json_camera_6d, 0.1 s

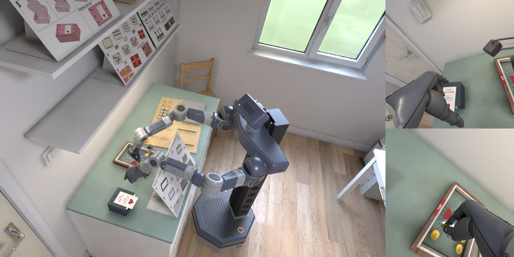R -358 202 1662, 26 77 59, -90 -2 43, 0, tips 16 38 125, 17 50 125, 6 45 62, -10 43 55, -22 41 51. L -320 271 1417, -13 60 79, 98 -5 20, 64, tips 15 7 125, 15 -101 125, 6 -44 74, -9 -40 66, -21 -40 60. Base. Camera 1422, 9 -70 -70
{"right": {"position": [-0.358, 0.202, 1.662], "rotation": [-0.344, 0.644, -0.684, -0.902, -0.023, 0.432], "gripper": 0.000, "thumb": [0.016, 0.038, 0.125], "index": [0.017, 0.050, 0.125], "middle": [0.006, 0.045, 0.062], "ring": [-0.010, 0.043, 0.055], "little": [-0.022, 0.041, 0.051]}, "left": {"position": [-0.320, 0.271, 1.417], "rotation": [-0.157, -0.799, 0.580, 0.979, -0.047, 0.201], "gripper": 0.064, "thumb": [0.015, 0.007, 0.125], "index": [0.015, -0.101, 0.125], "middle": [0.006, -0.044, 0.074], "ring": [-0.009, -0.040, 0.066], "little": [-0.021, -0.040, 0.060]}, "base": [0.000, 0.000, 0.000]}

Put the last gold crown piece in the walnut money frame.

{"right": {"position": [-0.358, 0.205, 1.665], "rotation": [-0.343, 0.644, -0.684, -0.902, -0.023, 0.432], "gripper": 0.000, "thumb": [0.020, 0.052, 0.120], "index": [0.018, 0.046, 0.123], "middle": [0.006, 0.045, 0.062], "ring": [-0.010, 0.043, 0.056], "little": [-0.021, 0.041, 0.051]}, "left": {"position": [-0.320, 0.272, 1.417], "rotation": [-0.157, -0.799, 0.581, 0.978, -0.046, 0.201], "gripper": 0.064, "thumb": [0.016, 0.007, 0.124], "index": [0.015, -0.101, 0.125], "middle": [0.006, -0.044, 0.075], "ring": [-0.009, -0.040, 0.067], "little": [-0.021, -0.040, 0.060]}, "base": [0.000, 0.000, 0.000]}
